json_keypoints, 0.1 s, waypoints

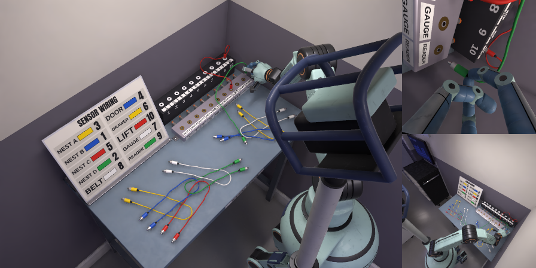R 605 -353 105, 89 -14 -44, 42 -13 90, 15, tips 0 28 102, 6 4 143, -9 5 143. Base. Camera -89 673 1240, 41 -43 -80, -72 -70 0
{"arm": {"points": [498.2, -337.2, 157.3, 597.6, -351.3, 89.3, 612.2, -355.7, 120.2], "thumb": [0.0, 28.3, 102.1], "index": [5.7, 3.9, 143.4], "middle": [-9.5, 4.7, 143.3]}, "base": [0.0, 0.0, 0.000]}

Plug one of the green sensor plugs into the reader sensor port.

{"arm": {"points": [503.8, -336.7, 149.0, 604.0, -351.7, 82.8, 617.0, -355.8, 110.8], "thumb": [0.0, 28.2, 100.6], "index": [-7.8, 1.2, 135.6], "middle": [4.6, 2.0, 136.3]}, "base": [-0.4, 0.2, 0.000]}
